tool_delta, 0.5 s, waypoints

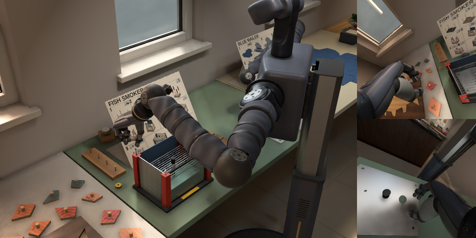R 398 1003 1605, 14 99 3, 46 -3 -89, 35, tips 15 22 125, 24 72 126, 6 72 125, -10 41 66, -21 40 59. L -158 731 1049, 1 100 0, 86 -1 -51, 22, tips 15 -28 124, 24 -66 125, 7 -66 125, -10 -40 66, -22 -39 60. Base. Camera 1062, -1 53 85, 100 1 0

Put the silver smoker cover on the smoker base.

R590503510504500498501t500500500i500500500m500501500r500500500l500500500 L500500500i500501500m500500500r500500500l500500500 B500500500
